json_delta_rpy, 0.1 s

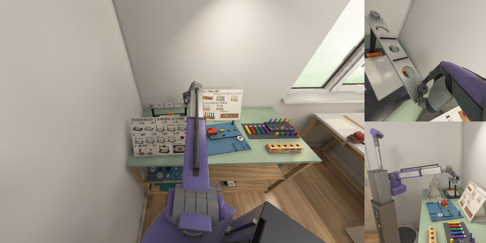R 579 -588 1045, 0 0 -100, 94 -34 0, 13, tips 13 23 121, 17 69 123, 7 34 81, -8 30 75, -17 32 65. Base. Head -49 44. Camera 10 107 1668, 48 -54 -69, -75 -66 0

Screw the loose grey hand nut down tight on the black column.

{"arm": {"grip": 0.06, "thumb": {"thumb_x": -4.4, "thumb_y": 3.4, "thumb_z": -0.1}, "index": {"index_x": 4.4, "index_y": -3.0, "index_z": -0.8}}}
